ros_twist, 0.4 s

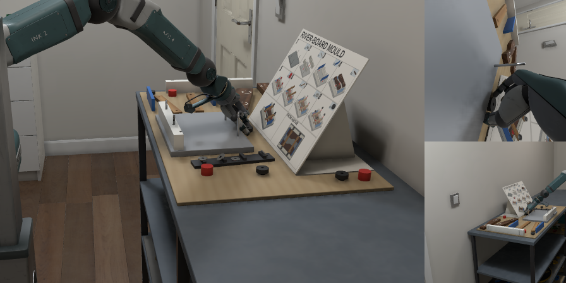R 453 -665 893, -20 -55 -81, 94 -35 0, 26, tips 15 18 124, 15 75 125, 7 44 74. Base. Camera -1050 -241 1405, 92 -20 -34, -21 -98 2

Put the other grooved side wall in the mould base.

twist: {linear: {x: 0.000, y: 0.000, z: 0.000}, angular: {x: 0.00, y: 0.00, z: 0.00}}
gripper: {position: 0.016}
thumb: {thumb_x: 0.000, thumb_y: 0.018, thumb_z: 0.000}
index: {index_x: 0.000, index_y: -0.022, index_z: 0.000}
middle: {middle_x: 0.000, middle_y: 0.000, middle_z: 0.000}
cmd_vel: {linear: {x: 0.000, y: 0.000}, angular: {z: 0.000}}
